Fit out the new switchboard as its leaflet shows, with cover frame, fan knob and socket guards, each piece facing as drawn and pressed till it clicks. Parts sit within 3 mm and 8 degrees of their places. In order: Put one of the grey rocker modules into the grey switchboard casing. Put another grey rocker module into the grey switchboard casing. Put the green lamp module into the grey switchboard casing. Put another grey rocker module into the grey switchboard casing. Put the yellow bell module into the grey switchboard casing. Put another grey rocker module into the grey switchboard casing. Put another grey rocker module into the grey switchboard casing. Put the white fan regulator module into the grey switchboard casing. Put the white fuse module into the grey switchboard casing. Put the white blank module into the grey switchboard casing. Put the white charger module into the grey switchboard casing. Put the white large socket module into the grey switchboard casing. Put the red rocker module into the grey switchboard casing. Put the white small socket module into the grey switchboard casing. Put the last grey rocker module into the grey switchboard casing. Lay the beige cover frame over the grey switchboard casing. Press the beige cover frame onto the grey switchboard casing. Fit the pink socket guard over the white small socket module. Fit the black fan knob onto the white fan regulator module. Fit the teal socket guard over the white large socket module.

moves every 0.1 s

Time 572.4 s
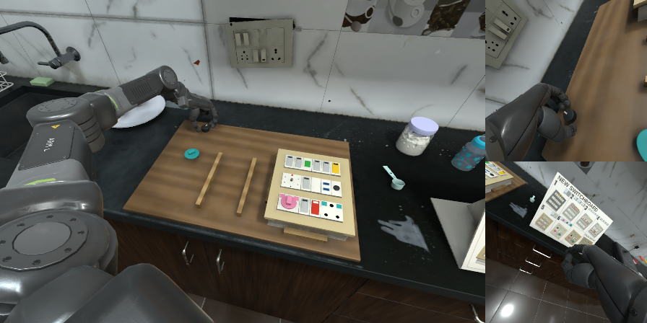C546 R641583226500600500536500593000t533578595i528610621m505540564r490538559l478538555e601555137 L462631420500600500417500444037t515479624i524427625m506427625r490460566l479461559e419569337 E538544

Lm500504500
Lt500497500i500504500m500504500
Lt500497500m500504500
Lt500497500i500504500m500504500
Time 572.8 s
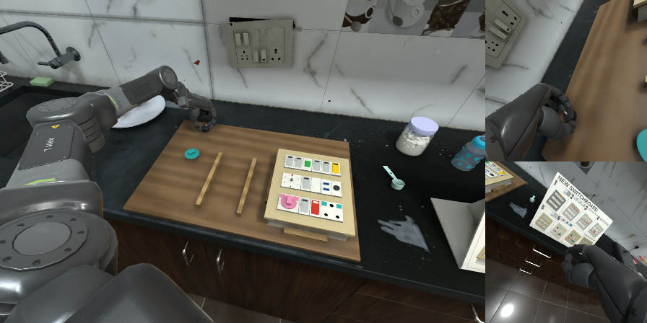C546 R641583226500600500536500593000t533578595i528610621m505540564r490538559l478538555e601555137 L462631420500600500417500444025t515473624i524433625m506433625r490460566l479461559e419569337 E538544

Lt500497500i500504500m500504500
Lt500501500m500505500
Lt500497500i499500500m500501500
Lt501488497i499503499m500504498r500500498l500500498
Lt502478493i499507497m500507496r500500497l501500497
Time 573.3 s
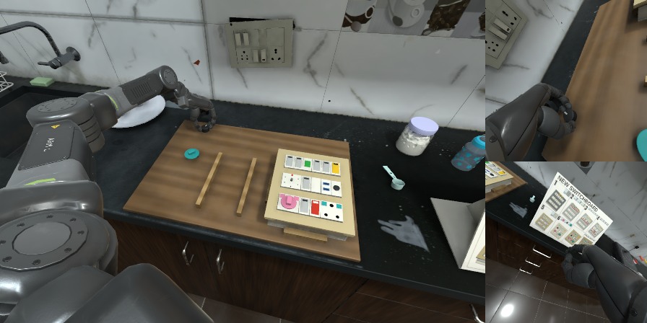C546 R641583226500600500536500593000t533578595i528610621m505540564r490538559l478538555e601555137 L462630420500600500417500444023t516472624i523435625m506435625r490460566l479461559e418569337 E538544

Lt502478493i499510497m500510496
L501496500t501479493i498511497m499511496r500500497l501499497
L501491499r500500497
L505481495l500500498
